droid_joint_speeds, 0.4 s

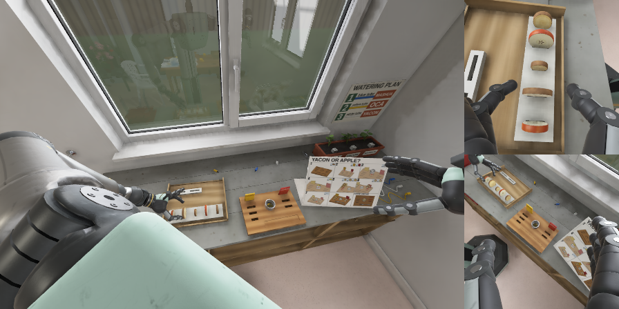R joints 66 67 -43 115 -71 23 145, 515 -184 1295, 21 72 -66, 98 -10 19, 126, tips 0 -75 145, 23 74 147, 0 74 147, -23 74 147. L joints 25 88 -102 94 17 27 137, 281 451 869, 42 -54 -73, -78 -63 2, 67, tips 0 43 145, 23 -102 129, 0 -41 147, -23 -100 132. Torso joints 908. Base. Head 31 46. Camera 123 43 1636, 59 36 -72, 52 -85 0

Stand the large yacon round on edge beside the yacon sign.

[0.00, -0.01, 0.00, -0.01, 0.00, 0.00, 0.00, 0.00, 0.000, 0.000, 0.000, 0.000, 0.000, 0.000, 0.000, 0.000, 0.000, 0.000, 0.000, 0.000, -0.09, -0.24, -0.02, -0.29, 0.17, 0.02, 0.05, 0.47, 0.000, 0.000, 0.000, 0.000, 0.000, 0.000, 0.000, 0.000, 0.000, 0.000, 0.000, 0.000, 0.000, 0.000, 0.000, 0.000, 0.00, 0.00]
